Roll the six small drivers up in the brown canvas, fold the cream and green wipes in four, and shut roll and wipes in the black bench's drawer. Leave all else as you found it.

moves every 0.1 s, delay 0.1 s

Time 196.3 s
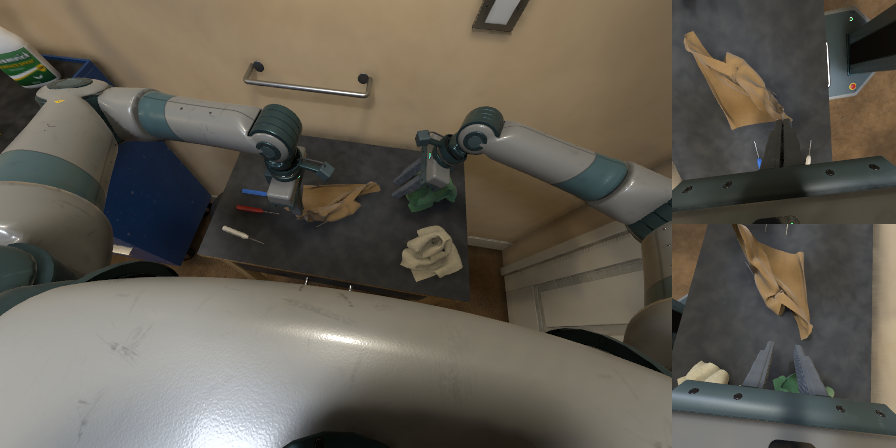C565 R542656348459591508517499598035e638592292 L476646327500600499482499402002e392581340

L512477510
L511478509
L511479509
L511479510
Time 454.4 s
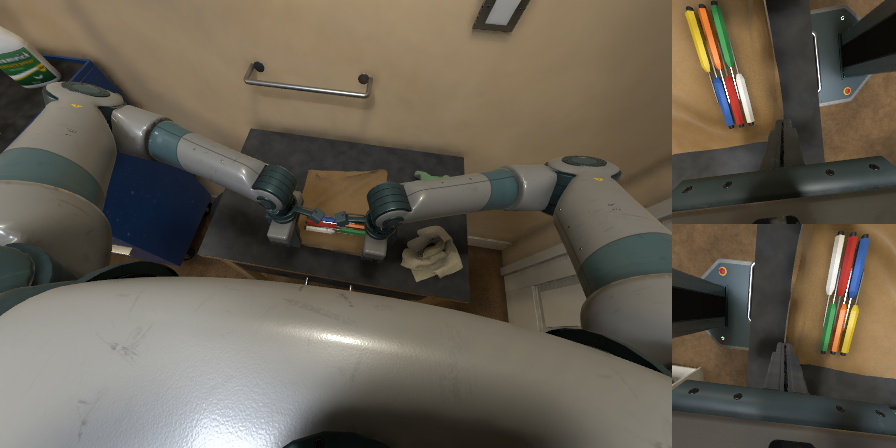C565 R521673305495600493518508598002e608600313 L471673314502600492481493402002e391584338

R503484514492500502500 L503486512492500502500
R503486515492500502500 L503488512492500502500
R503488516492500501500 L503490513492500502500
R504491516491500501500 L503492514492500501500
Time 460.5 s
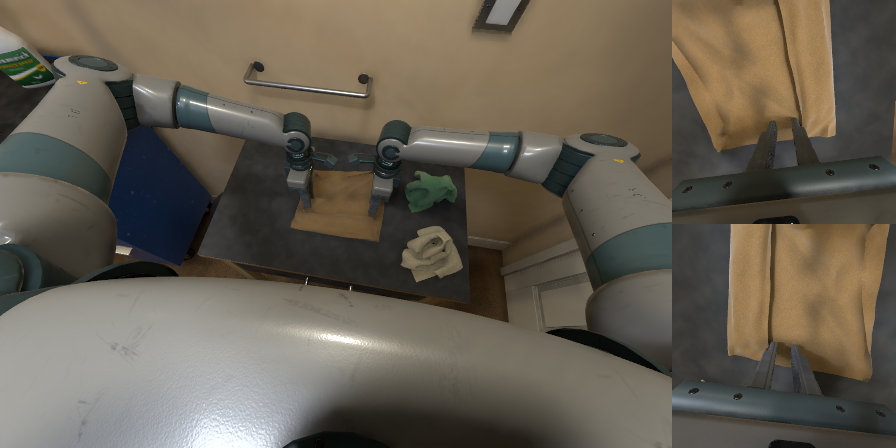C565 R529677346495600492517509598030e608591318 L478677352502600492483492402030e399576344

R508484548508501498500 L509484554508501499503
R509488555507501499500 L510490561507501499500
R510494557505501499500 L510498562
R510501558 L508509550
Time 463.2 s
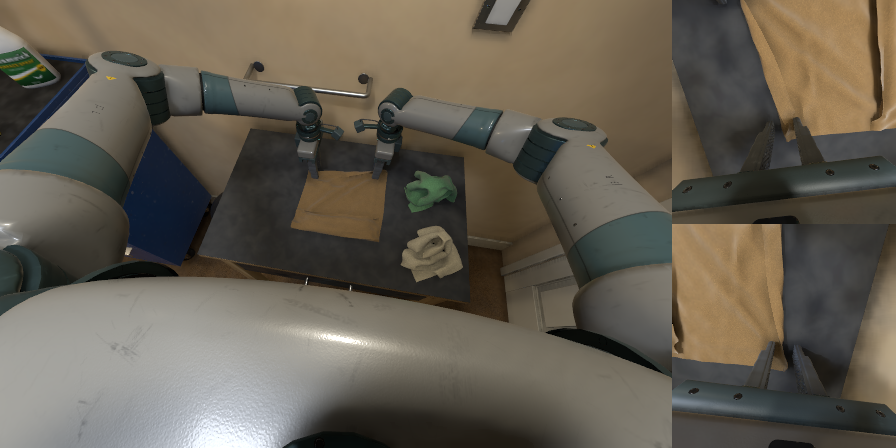C565 R534681381496600500518500598029e596589324 L483681381503600500482500402030e410578348

R500500497500500500493 L500501496500500500494
R500500496 L500501496500500499494
R500500496500500500494 L500501495501500499494
R499500495 L500501495501500500494
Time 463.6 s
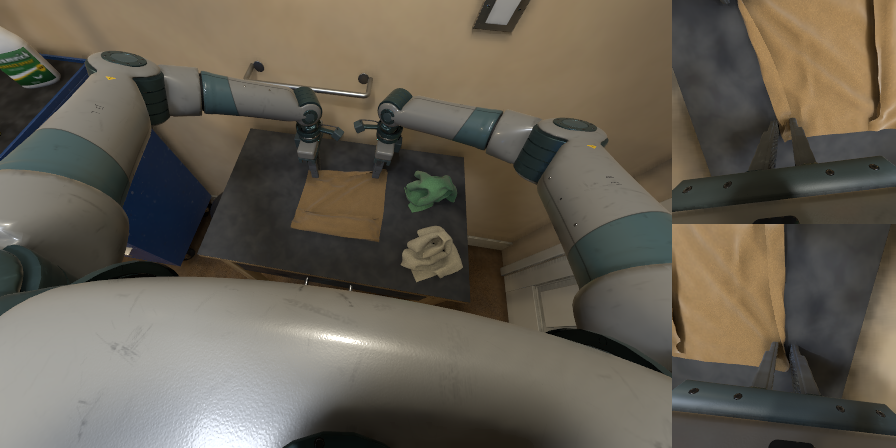C565 R534681380496600500518500598021e596589324 L483681380503600499482500402020e410578348

R499500495501500500495 L499501495500500500494
R499501494 L499501495500500500495
R500501495500500500497 L499502495500500500496
R500500495 L499502495
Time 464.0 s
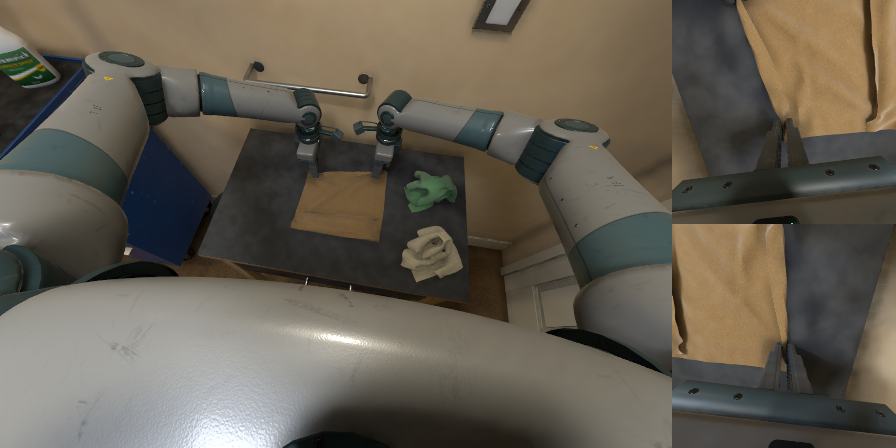C565 R533681379496600501518500598006e597590324 L482681379503600500482500402006e409578348

R500501495499500500497 L499502496500500500497
hold
R501502496
hold
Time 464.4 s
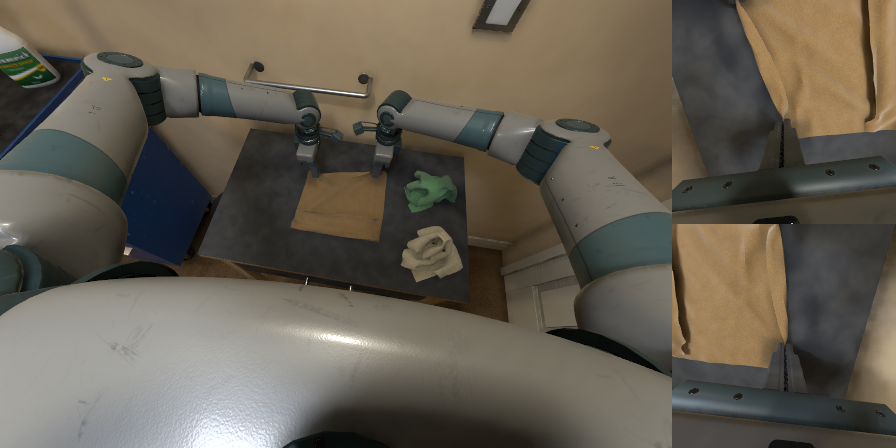C565 R533680378496600501518500598002e597590324 L482681378504600500482501402003e409578347

R502501498
L499502497500500500504
hold
hold
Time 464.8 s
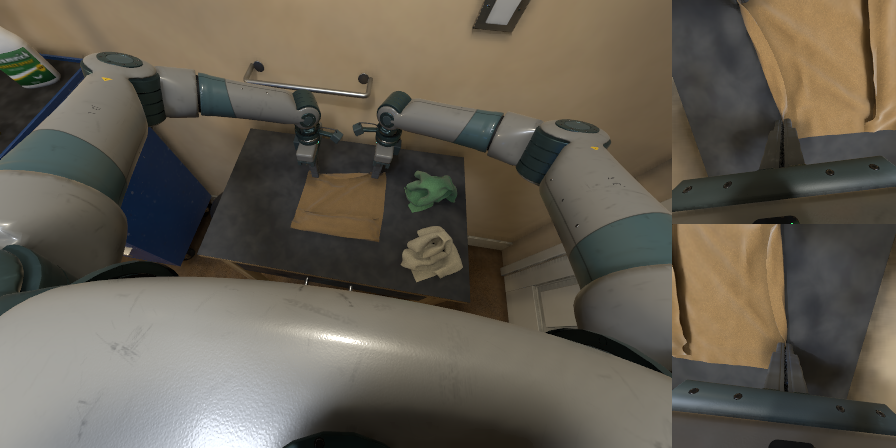C565 R533681377496600500518500598002e597590323 L482681378504600500482501402003e408578347

hold
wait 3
R501492497501500500500 L499496495499500501500
R501483495 L499488493
R500472493 L499477492499500501500
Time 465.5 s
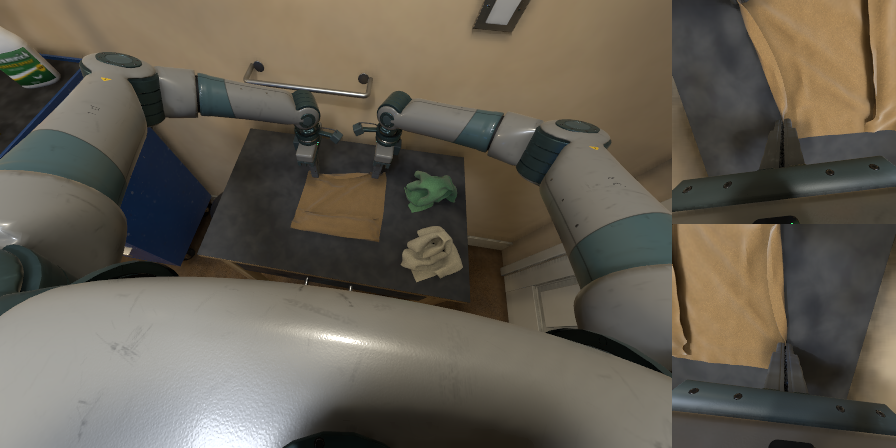C565 R533680377496600500518500598002e598590323 L482681378504600500482501402003e408578347

R498464490 L499468491499501500500
R497460486 L498465488
R497460484 L498465486499500500500
R497461482 L497465485
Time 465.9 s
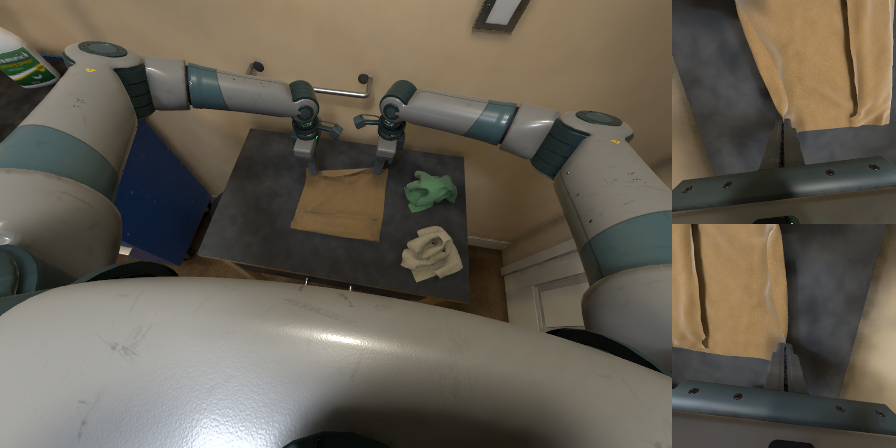C565 R533670374496600501518499598002e602585323 L482672375503600499481500402003e405573347

R496462480e509480502 L497467483e492480501
R496464477 L496468480
R495466473 L496470476
R495469470 L496472474
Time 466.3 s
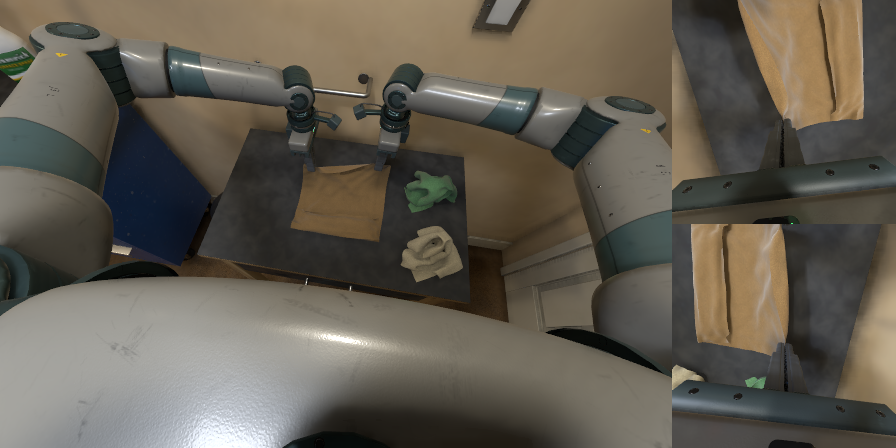C565 R531656367496600502518499598002e607577323 L480659369503600499482500402003e400565347

R495470468 L495474472
R494473466 L495476471
R493476464 L494479469
R493480463 L494482468
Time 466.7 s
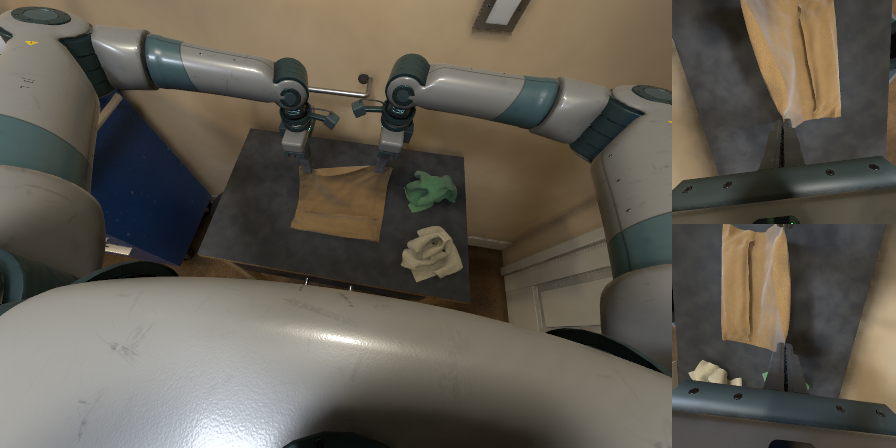C565 R529646356496600502518499598002e610573323 L479651360503600499481500402003e395561345

R493484461 L494485466
R493487460 L494488464
R492489458 L494490464
R492492458 L494493463e493497497
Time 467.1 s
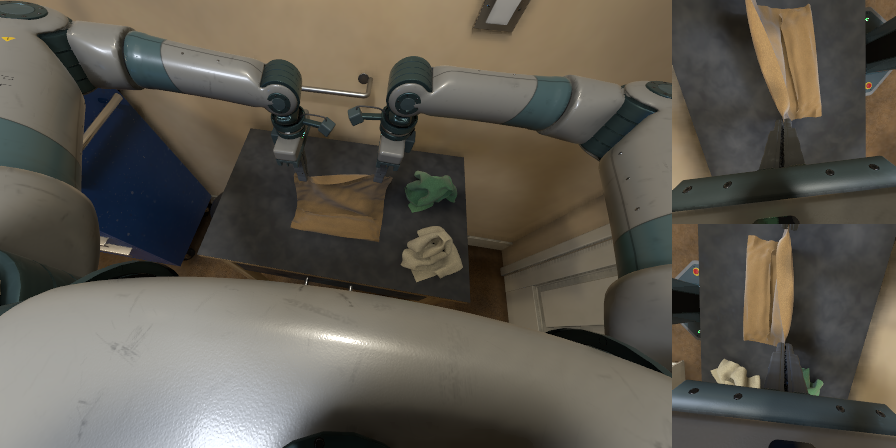C565 R527641345496600502518499598002e612572322 L477646350503600499482500402003e392560344

R492496457e497501501 L493496463
R492502457 L493500463
R492506458 L493504463
R493509458 L493507463
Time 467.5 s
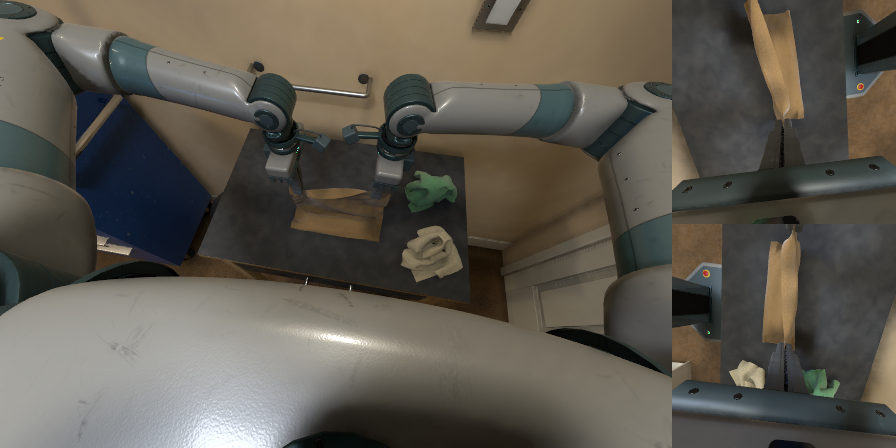C565 R524640330496600502518499598002e611574323 L474645337503600499482500402003e389560343

R493511459 L494510464
R493515461 L494513465
R493520462 L494516467
R494524465 L494519469
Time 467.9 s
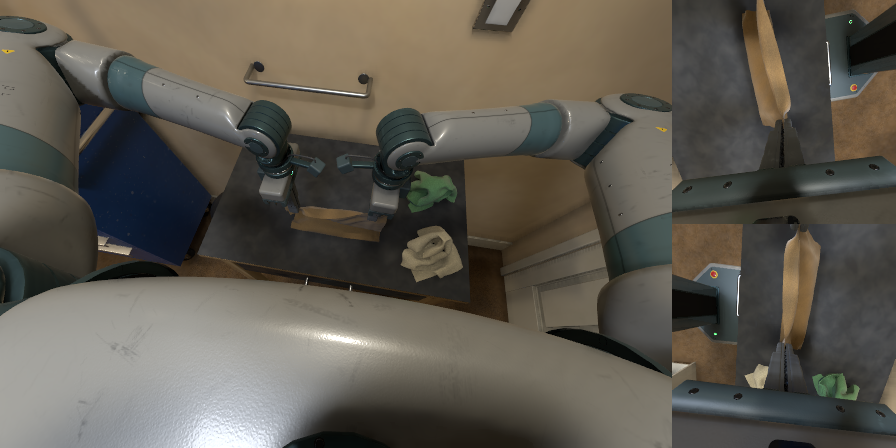C565 R522645317496600501518499598002e608580323 L472649325503600499482500402003e389565342

R494526467 L495522471
R495529470500500500500 L496525473
R495531473501500500500 L496527475501500500500
R496533476502500499500 L496529479502500500500
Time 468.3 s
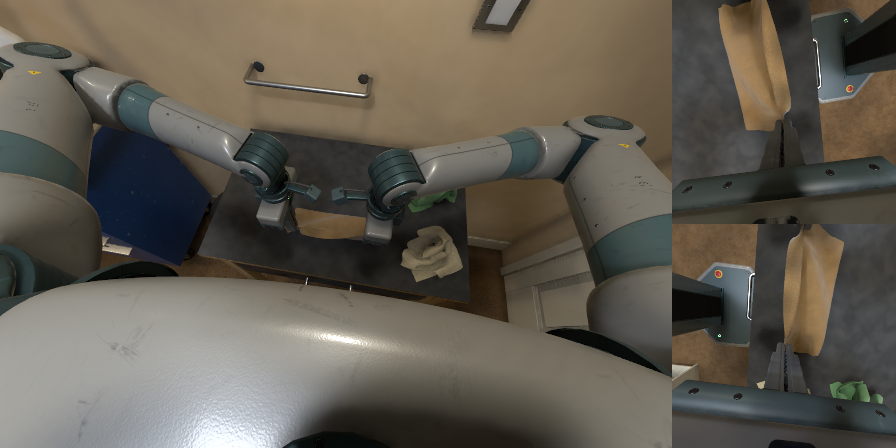C565 R520654306497600501519499598002e604590321 L470657316503600499482499402003e389574340

R497534480503500499500 L497529483503500499500
R498532485 L498527487e502522493
R499530490503500500500 L499525491503500500500e502520495
R499527493 L499523495e502516496
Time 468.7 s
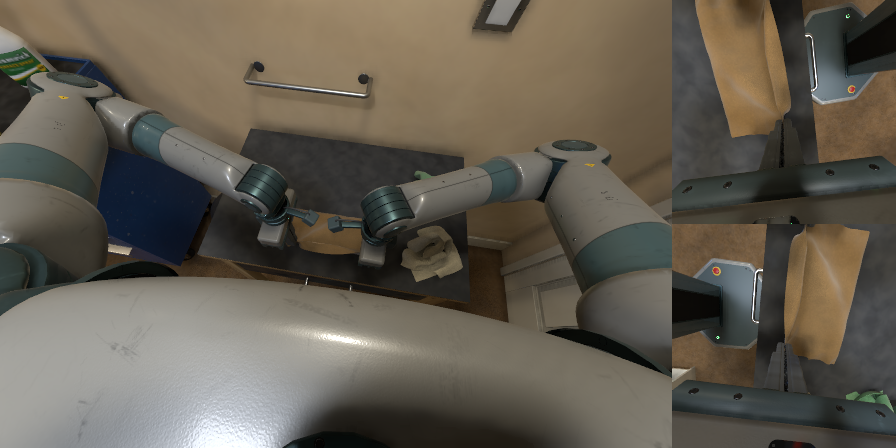C565 R519664300498600504518497598002e602597318 L469666311504600501482502402003e389581338

R500526495502500500500 L500523497502500500500e501515495
R500525497502500500500 L500522498502500499500e500514494
R500524498502500500500 L500521498502500499500
R500520498 L500517499
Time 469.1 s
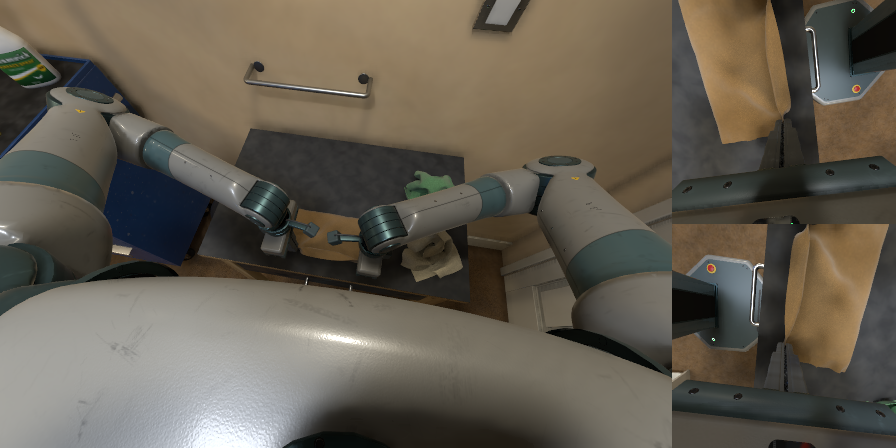C565 R518674299498600506519494598002e602604314 L469675310504600504481504402003e390587336

R500515498 L500512498
R500509499501500500500 L500507498501500500500
hold
hold
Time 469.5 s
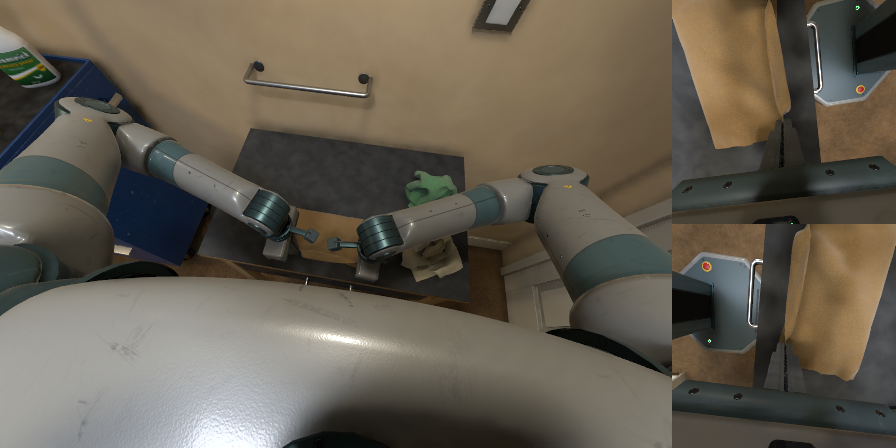C565 R518679299498600507519493598002e602606313 L469679309504600505482505402003e390589335

hold
hold
R500499495
R499498491499500500500 L500499498
R499498488 L500498497
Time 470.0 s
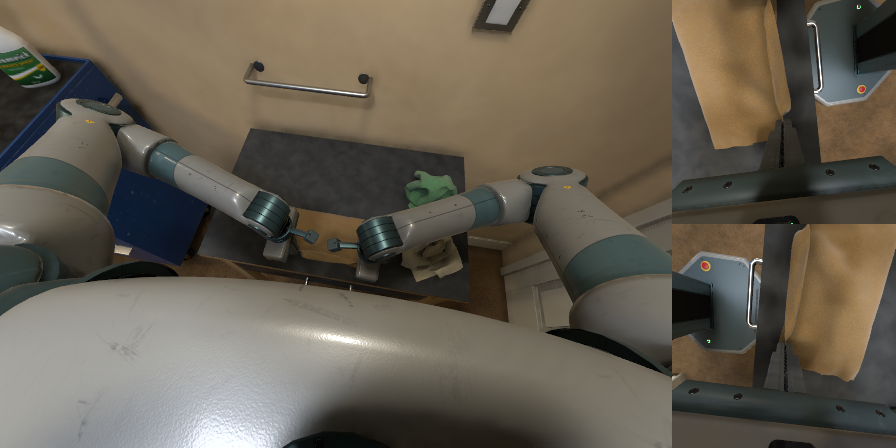C565 R518679298498600508519493598002e601607312 L469679309504600505482506402003e390590335

R498498487498500500500 L500498497499500500500
R498499487 L500498497
R499499487498500501507e498501499 L500498497499500500515
R499499490 L500499497499500501506
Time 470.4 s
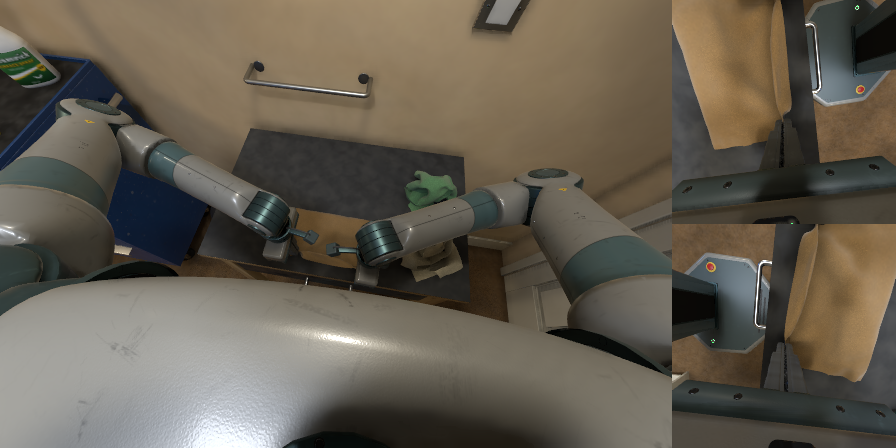C565 R518679295498600506519495598002e601608312 L469679309504600504482505402003e390590335

hold
hold
R500500499
hold
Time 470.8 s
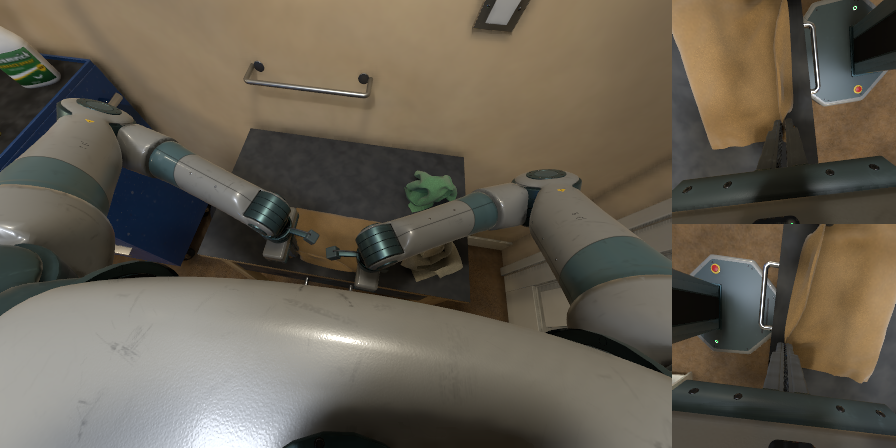C565 R517679292497600505519496598008e600608312 L469679308504600503482504402007e390590335

R501500499500500500508 L500499499500500500509
hold
R501500498 L500500498
hold
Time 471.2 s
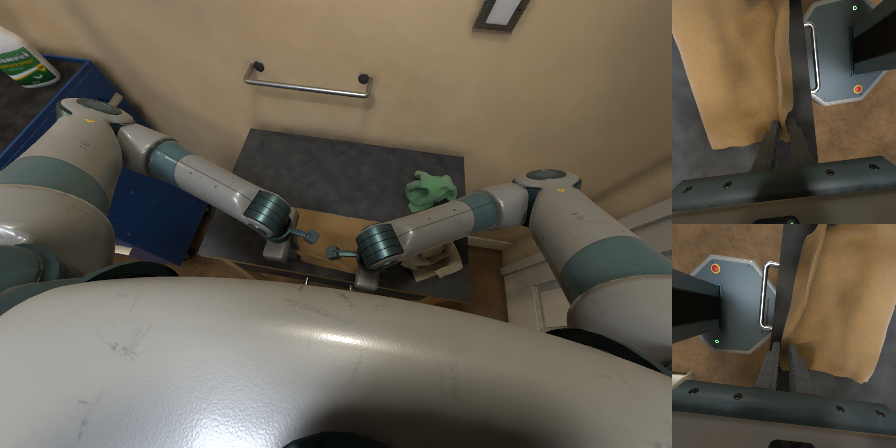C565 R517679292497600505519496598016e601608312 L469679308504600503482504402016e390590335

hold
R499500496499500500500 L500500496
R499500493498500500500 L499500492499500500500
R498500491497500500500 L499500489498500500500
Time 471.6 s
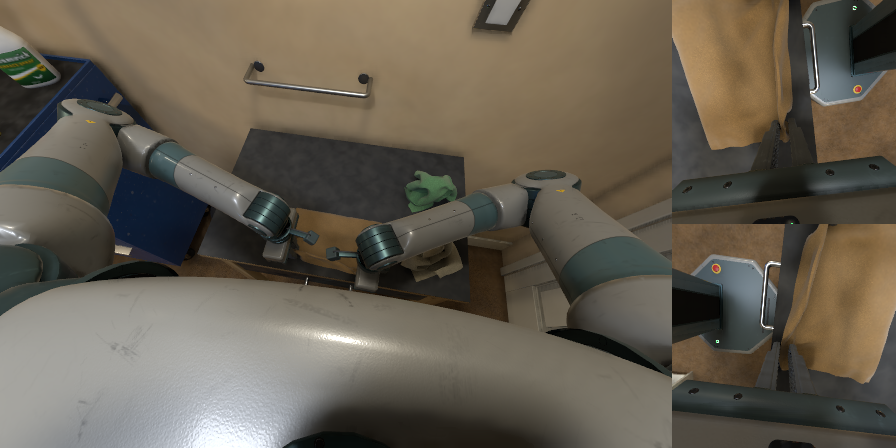C565 R517679291497600503519497598016e600609312 L469679307504600503482504402016e390590335

R499500490496500501503 L499500488497500500500
R499500490496500501500 L499500488497500501500
R499499491496500501505 L498498488497500501508
R501493493496500501500 L497492491497500501500
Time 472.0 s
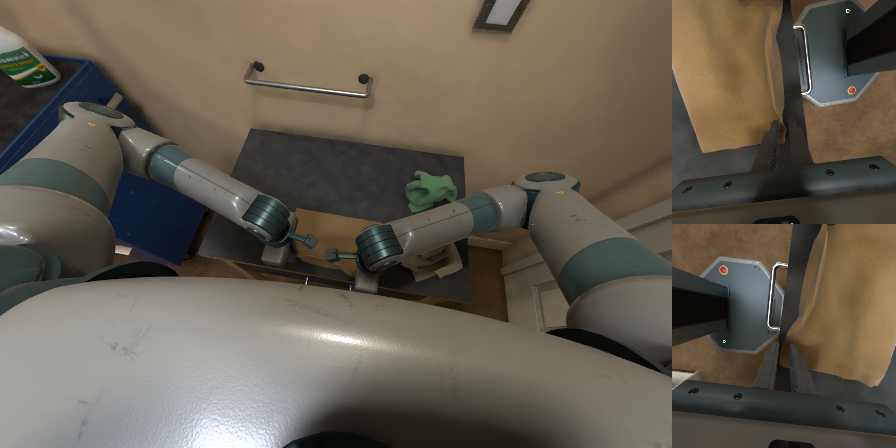C565 R517679289496600500519501598024e600609311 L468679304503600500482501402016e390591334

R503485495496500501506 L495484495496500501507
R505479497496500501500 L494479498496500501500
R505478498496500501500 L494478499496500501500
R504484498 L496484498
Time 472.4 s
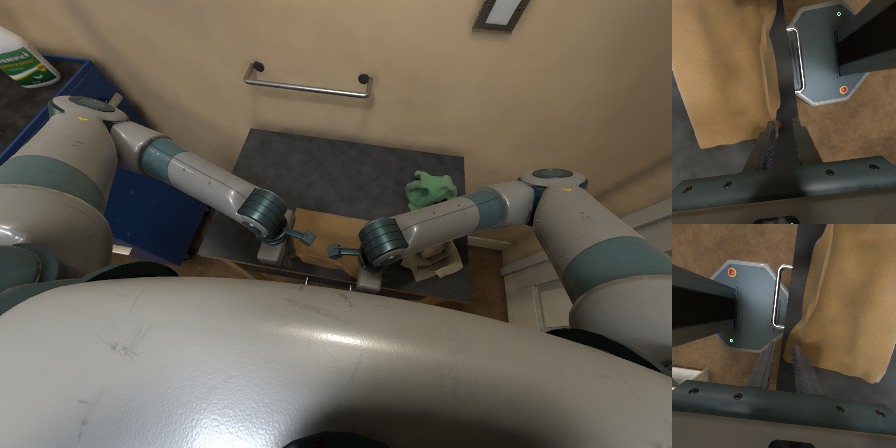C565 R518674287495600494518506598030e603606312 L466673302502600495482496402030e388587335

R502491499498500500500 L498491498498500500500
L500496499
hold
hold
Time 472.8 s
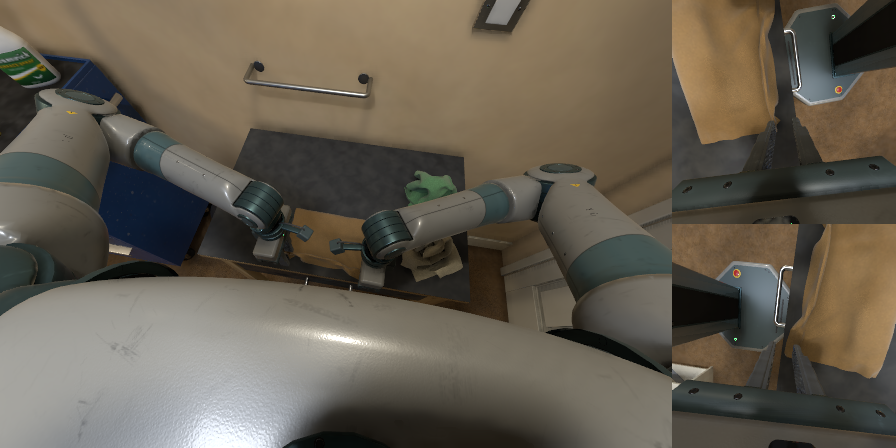C565 R518672287495600493518508598030e603605313 L466671302502600494482494402030e387585335

hold
R506496508501500499509 L501496508501500501510
R511492519503500498525 L501491518502500501527e503484507
R518487534505500497500 L502486530504500502500
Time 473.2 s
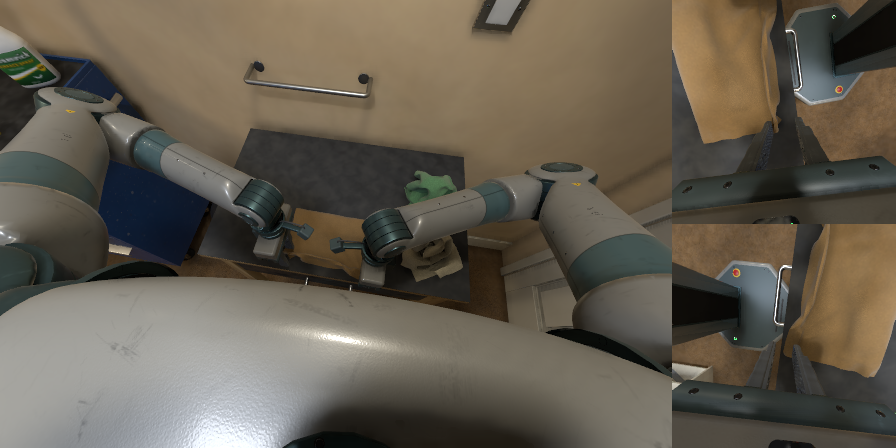C565 R520671290496600494519507598055e605603314 L466670305502600494482495402057e388583336

R523485544506500497515 L503485539504501502515
R524489551505500497500 L504491545504501502500
R522496555504500498515 L506499548503500501514
R519505556e517477501 L507507548
